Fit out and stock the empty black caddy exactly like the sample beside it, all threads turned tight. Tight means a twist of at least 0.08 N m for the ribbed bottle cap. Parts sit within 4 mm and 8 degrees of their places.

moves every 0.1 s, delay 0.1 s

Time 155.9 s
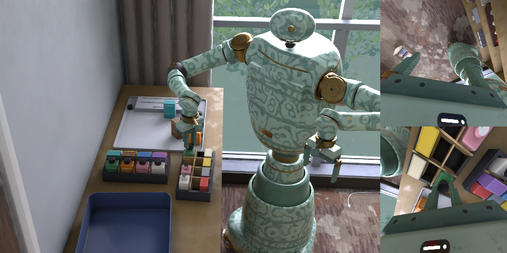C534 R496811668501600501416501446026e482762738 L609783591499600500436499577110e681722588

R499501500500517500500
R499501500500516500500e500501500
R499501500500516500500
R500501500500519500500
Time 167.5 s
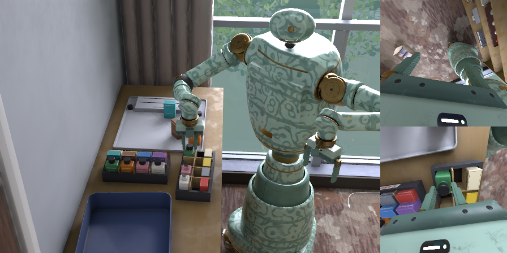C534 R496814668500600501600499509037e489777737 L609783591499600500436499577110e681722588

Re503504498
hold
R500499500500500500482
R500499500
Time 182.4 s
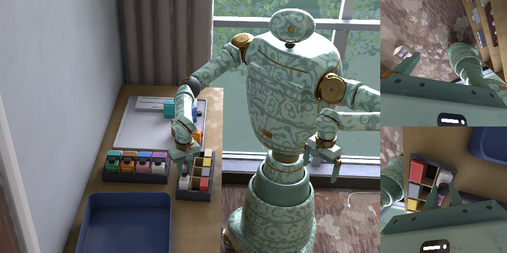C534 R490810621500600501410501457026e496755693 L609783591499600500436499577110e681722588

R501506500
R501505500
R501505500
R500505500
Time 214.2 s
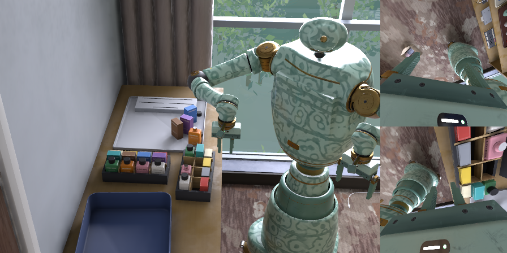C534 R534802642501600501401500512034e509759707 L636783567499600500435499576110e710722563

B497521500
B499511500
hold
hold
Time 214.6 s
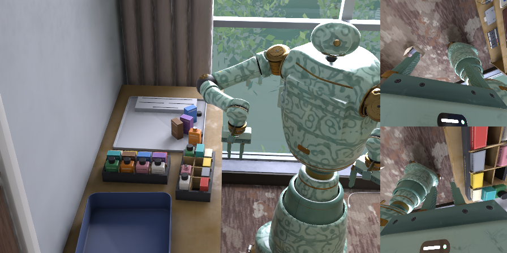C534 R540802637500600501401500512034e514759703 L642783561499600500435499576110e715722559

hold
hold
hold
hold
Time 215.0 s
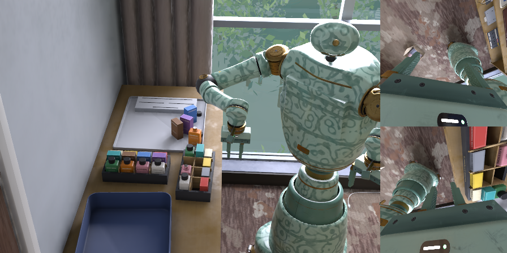C534 R540802637501600501401500512034e513759703 L642783562499600500435499576110e715722559

hold
R494500510500498500520
R488501521500494500500
R485502527500489500500
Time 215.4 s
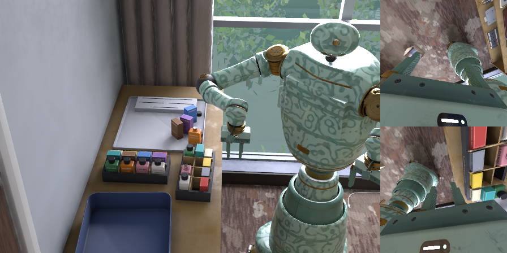C534 R538802640501600501400500510054e513759709 L642783562499600500435499576110e715722559

R484502529500484500500
R484501528500481500500
R483501528500480500500e505504532
R483502528501481500500
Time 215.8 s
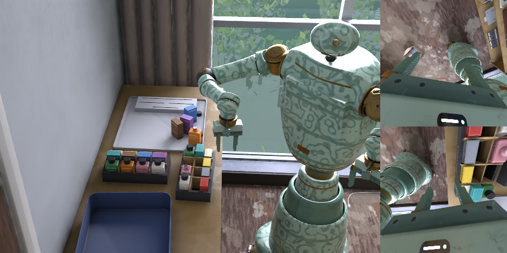C534 R531803653501600500401501485054e514760724 L642783562499600500435499576110e715722559

R484502528501481500500
R484502528500481500500
R484502528500481500500
R484502527501481500500
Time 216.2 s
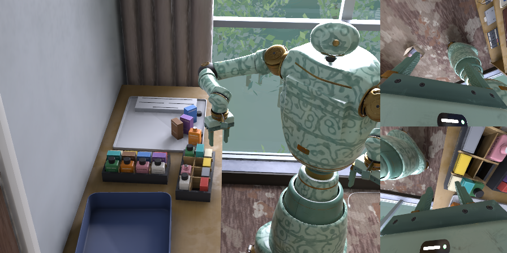C534 R524804665501600500410501457054e518759738 L642783562499600500435499576110e715722559

R484501527501481500500
R483501527500481501500
R484502528500480500500
R484502528500480500500
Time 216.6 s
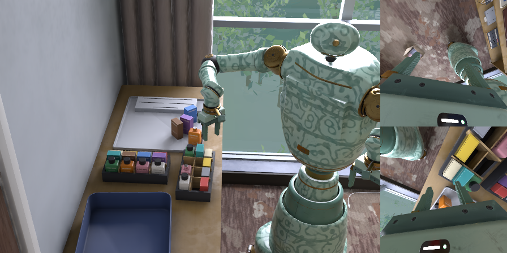C534 R517804676501600501424501435054e521756747 L642783562499600500435499576110e715722559

R484501527500481500500
R484501527500481500500
R484502528500481500500
R484502529500481500500
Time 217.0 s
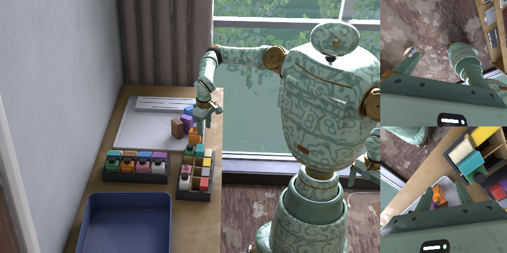C534 R510805688501600501446501416054e526749758 L642783562499600500435499576110e715722559

R483501528500482500500
R484501526500486501500
R487501523500492501500
R493500514501496500500
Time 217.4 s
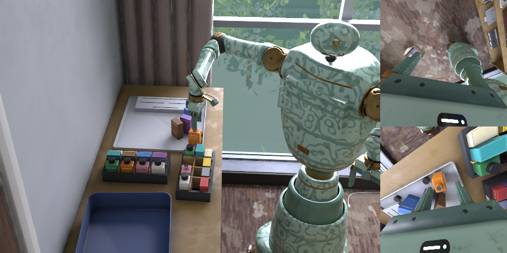C534 R503806701501600501470501404054e531735766 L642783562499600500435499576110e715722559

R497499505
R499500500500500500500
hold
R501500500
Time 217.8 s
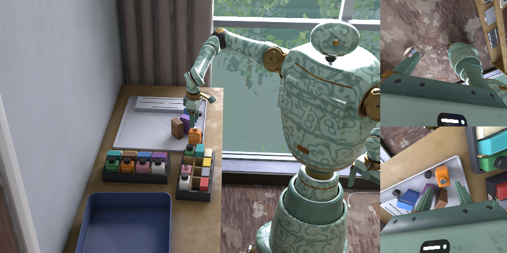C534 R501806704501600501472501404054e532735766 L642783562499600500435499576110e715722559

R501501500
R502509500500501500500
R503517500500502500500
R503521501
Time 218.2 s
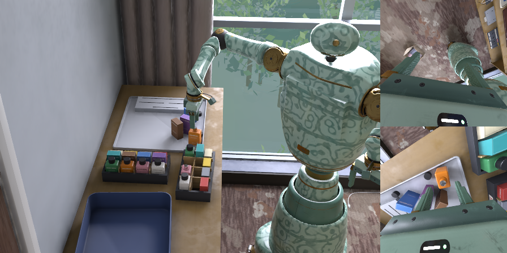C534 R502810704501600501471501404054e531736766 L642783562499600500435499576110e715722559

R502522501500501500500
R501520500
R500517500
R500510500
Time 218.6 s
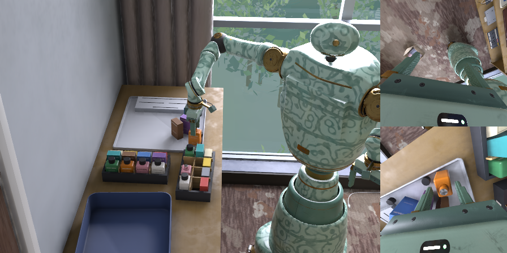C534 R502818704501600501470501405054e531739765 L642783562499600500435499576110e715722559

hold
hold
R500499500500500500480
hold
hold
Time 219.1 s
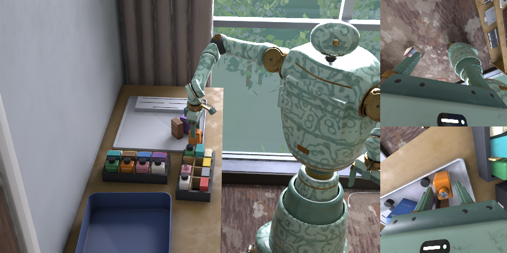C534 R502820704501600501470501405054e531741765 L642783562499600500435499576110e715722559

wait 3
R500498500
R500489500
R500477501
R501462501
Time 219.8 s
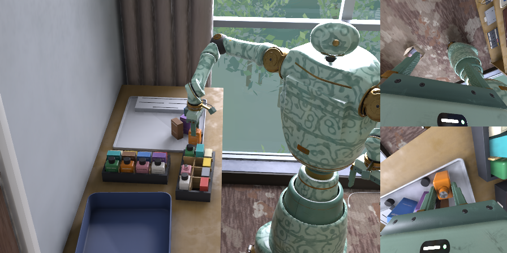C534 R502818704501600501470501405037e531740765 L642783562499600500435499576110e715722559

R501452499
R500450495
R499456489500501500500
R497470481500506500500
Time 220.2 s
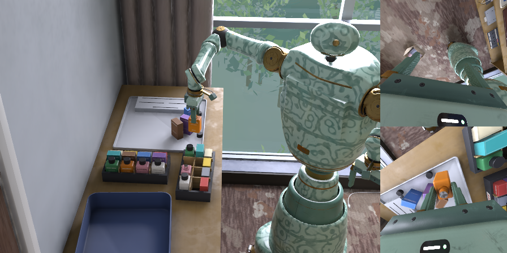C534 R502799703501600501470501405037e532733767 L642783562499600500435499576110e715722559

R496485475500512500500
R497495476500516500500
R498499480500518500500
R498499483499518500500
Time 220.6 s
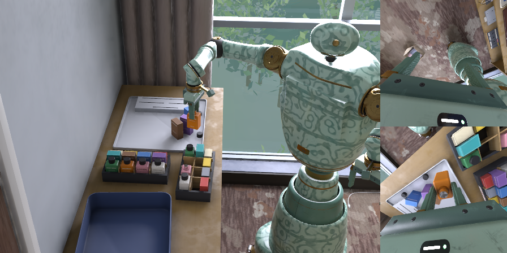C534 R500791692501600501452501412037e525746758 L642783562499600500435499576110e714722559

R498499483499519500500
R498500483500519500500
R498500483500518500500
R498499483500518500500
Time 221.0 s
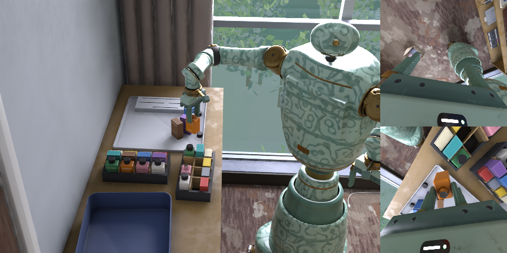C534 R499791685501600501430501429037e522750751 L642783562499600500435500576110e715722559

R498499482500519500500
R498499483500519500500
R498499483500518500500
R498499483500518501500
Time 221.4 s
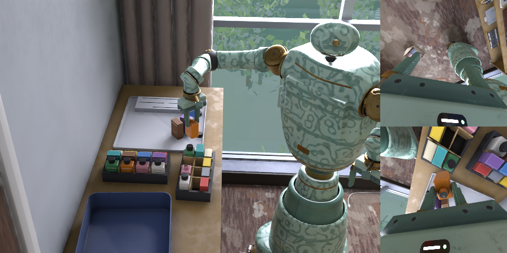C534 R498791677501600501412502452037e518751743 L642783562499600500435500576110e715722559

R498500483500519501500
R498500483499519500500
R498499483499518500500
R498499483500518500500e495503482
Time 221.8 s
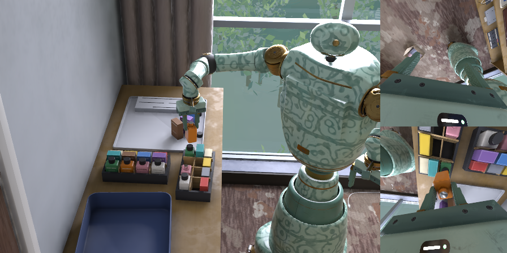C534 R497791670501600500402501479037e515752736 L642783562499600500435499576110e715722559

R498499483500518500500
R498499481500518500500
R497501477500517501500
R497511473500510500500
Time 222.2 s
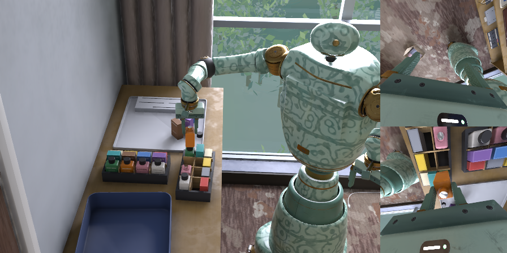C534 R496791663501600501400501503037e513752730 L642783562499600500435500576110e715722559

R497522473499504500500
R498526483
R500524494
R500514501500499500500
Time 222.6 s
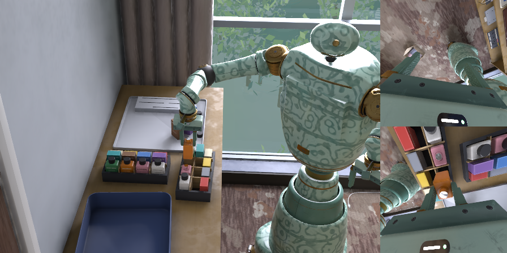C534 R494800652501600501401501513037e513757720 L642783562499600500435499576110e715722559

hold
hold
hold
R500505499
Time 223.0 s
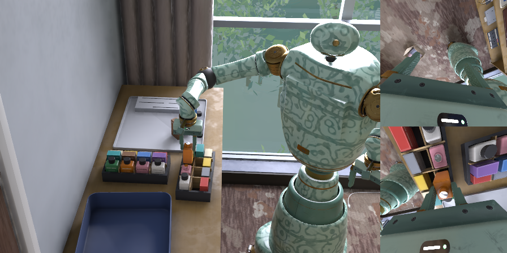C534 R494803652501600501401501512037e514759720 L642783562499600500435499576110e715722559

R500512499
R501518499
R501522500e506516499
R500525501
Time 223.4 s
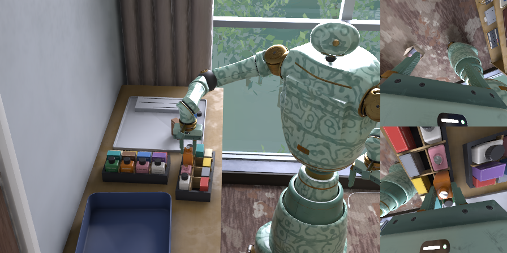C534 R494809652501600501401501512037e515762720 L642783562499600500435499576110e715722559

R500525501
R500518500
R501510500
hold
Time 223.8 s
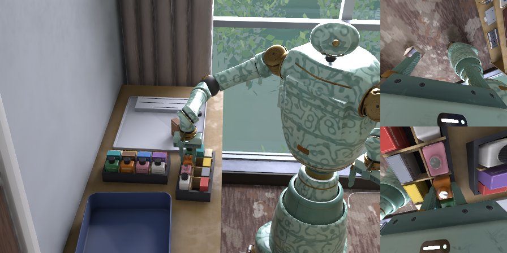C534 R494819652501600501401501512037e518769719 L642783562499600500435499576110e715722559

hold
R500500500
hold
R500500500500500500510
R500500500500500500506
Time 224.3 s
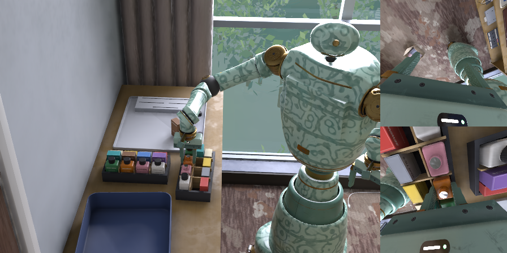C534 R494819652501600501401501512037e518769719 L642783562499600500435499576110e715722559

R500498501
R501490501
R501480502
R502471508
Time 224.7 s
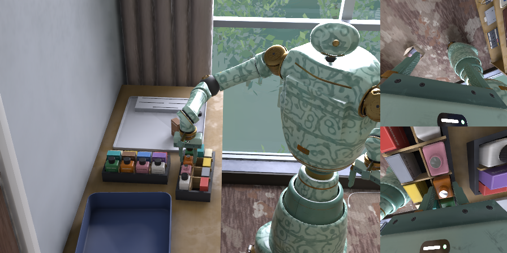C534 R494816652501600501401501512043e517766720 L642783562499600500435499576110e715722559

R504468518
R507478533500498500500
R509491545500496500495
R510497551500494500500
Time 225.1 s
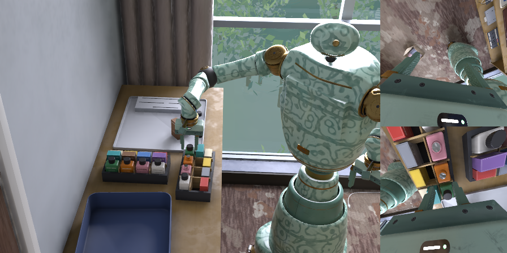C534 R497806662500600500401500510043e517759734 L642783562499600500435499576110e714722559

R511499553500492499500
R511500552501491499500
R511500553501491500500
R511500552500491500500
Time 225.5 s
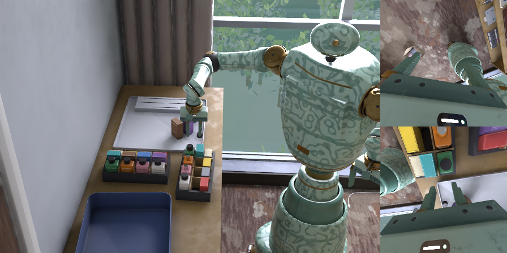C534 R501805682501600500400501500038e522753751 L642783562499600500435499576110e715722559

R511500552500491499500
R510501552500493499500
R510504549500495499500
R508514538500497500500
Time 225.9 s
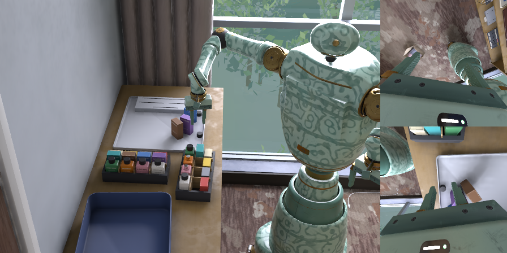C534 R506806707501600500401501487038e536725770 L642783562499600500435499576110e715722559

R505525525
R502528513
R501524504
R500513500
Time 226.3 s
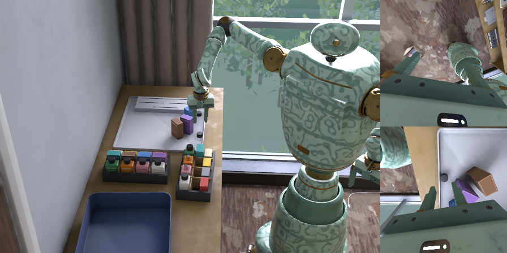C534 R509815717501600500401501485038e538722771 L642783562499600500435499576110e715722559

R500504500501500500500
hold
hold
R500506500
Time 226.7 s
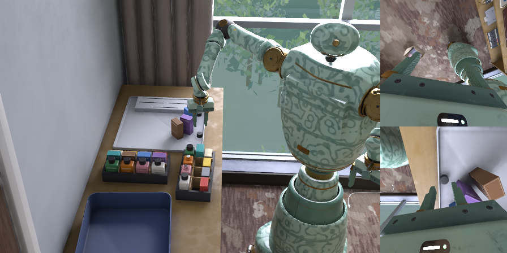C534 R509819717501600501401501485038e537725770 L642783562499600500435499576110e715722559

R500514500
R499521500
R499524500
R500521500
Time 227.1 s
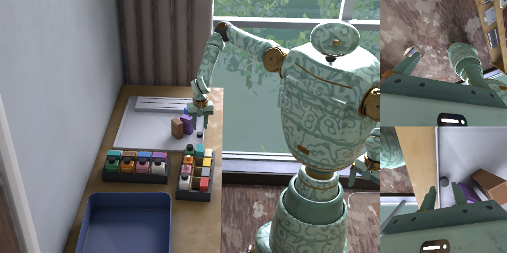C534 R508826717501600501401501485038e535730769 L642783562499600500435499576110e715722559

R500516500
R500508500
hold
hold
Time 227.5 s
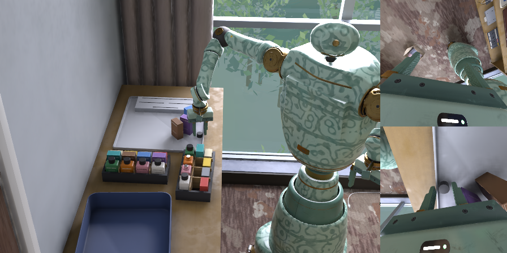C534 R508831717501600501401501485038e534733768 L642783562499600500435499576110e715722559

R500500500499500500484
hold
R500500500500500500500
hold
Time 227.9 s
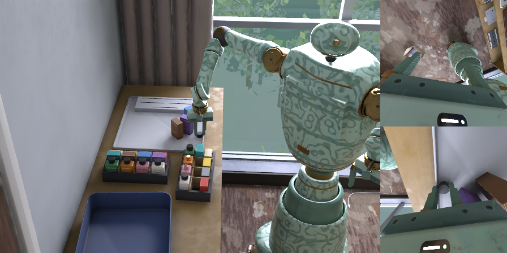C534 R508831717501600500401501485026e534733769 L642783562499600500435499576110e715722559

hold
R500500500500500500495
R500499500
R500490500
R500478501
R500464501
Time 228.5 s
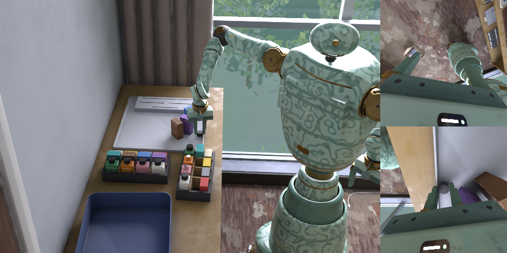C534 R508828717501600500401501485026e534732769 L642783562499600500435499576110e715722559

R501454499
R500451495
R498454489
R495469475500497500500
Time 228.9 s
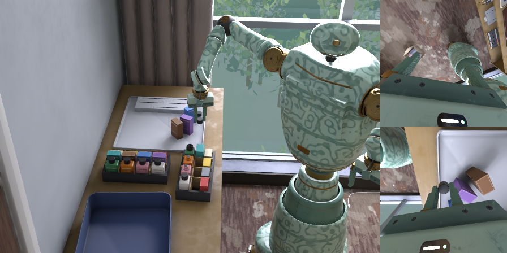C534 R508806714501600500401501485026e539720771 L642783562499600500435499576110e715722559

R493485461500494500500
R491495455500489499500
R491499456500484500500
R492500457500482501500e479554468
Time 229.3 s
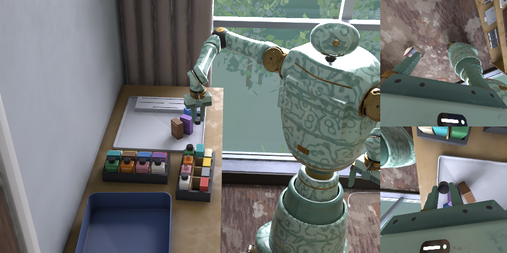C534 R504803697502600501405502469026e529741764 L642783562499600500435500576110e714722559

R493500457500482501500e480544462
R493500457500482500500
R493500458500482500500
R492500458500482500500
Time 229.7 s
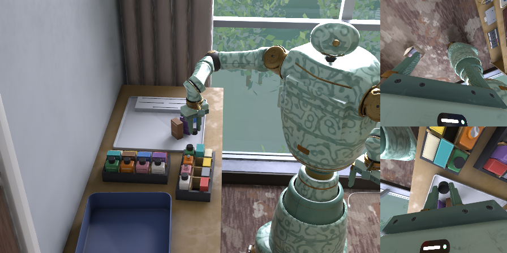C534 R501803680502600501415502447026e523754751 L642783562499600500435500576110e714722559

R493500458499482501500
R493500459499482501500
R493500459500482500500
R493500459500482500500
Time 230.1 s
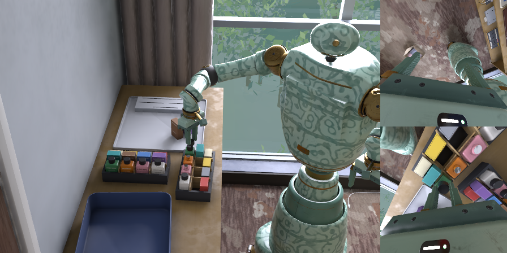C534 R497803662501600501434502425026e517762731 L642783562499600500435500576110e715722559

R493500458499483501500
R493501458499487501500
R493503459500491500500e505507455
R494509471500495500500
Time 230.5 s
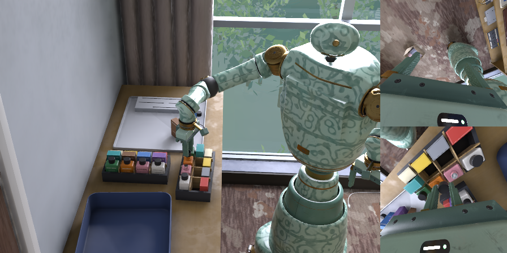C534 R493803641502600501454502411026e516766706 L642783562499600500435500576110e715722559

R497514485
R499510495
hold
R500501501
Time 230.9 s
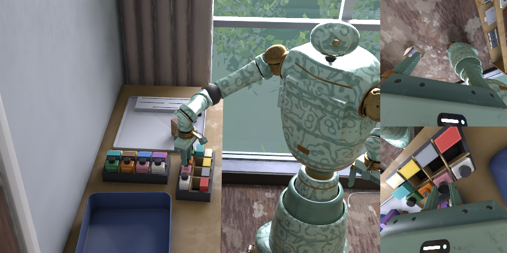C534 R492807636501600501455502411026e518768701 L642783562499600500435499576110e714722559

hold
hold
R501503501
R501506501
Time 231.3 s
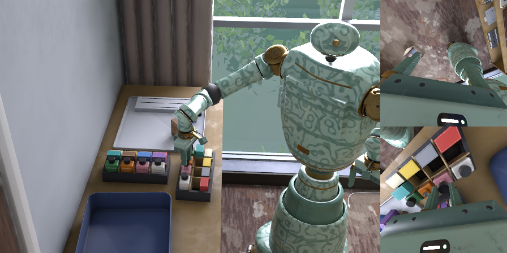C534 R492808637501600501455502411026e518769701 L642783562499600500435499576110e715722559

R501506501
R500505501
R500505501
R501505500
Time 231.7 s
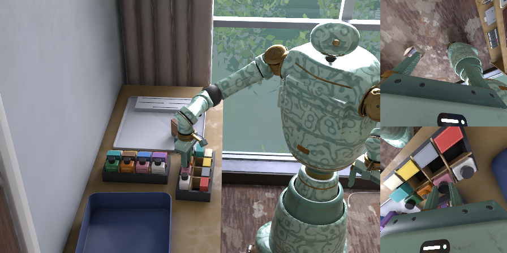C534 R492811637501600501455502411026e519770701 L642783562499600500435499576110e715722559

R500503500
hold
hold
R500502500500521500500
R500502500500542501500
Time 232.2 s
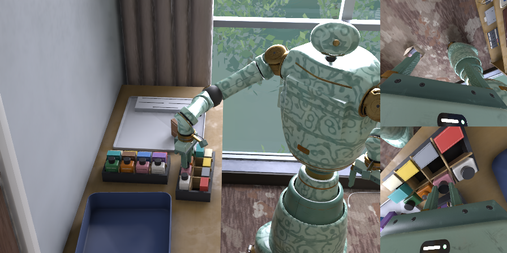C534 R492811637501600501452502413026e518770702 L642783562499600500435499576110e714722559

R500502500500549501500e499497503
R500502500500550500500
R501502500500550500500
R501502500500550500500
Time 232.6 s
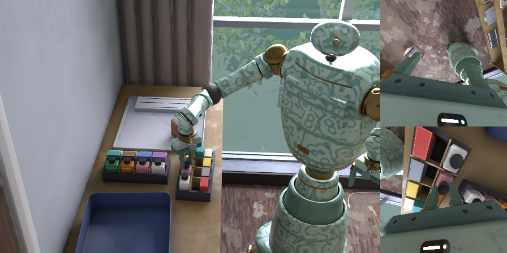C534 R492811637501600501405501467026e517767703 L642783562499600500435499576110e714722559

R501502500500550500500
R500502500500550500500
R500502500500550500500e499498502
R501502500499550500500
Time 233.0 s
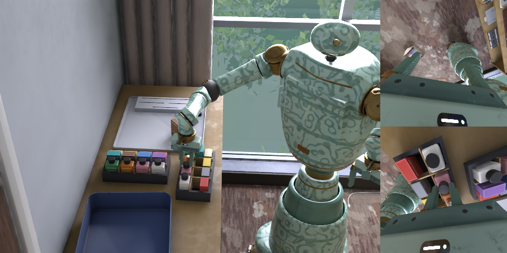C534 R492811637500600501405500532026e516765703 L642783562499600500435499576110e714722559

R501502500499550500500
R501502500500550499500
R501502500500550499500
R501502500500550500500
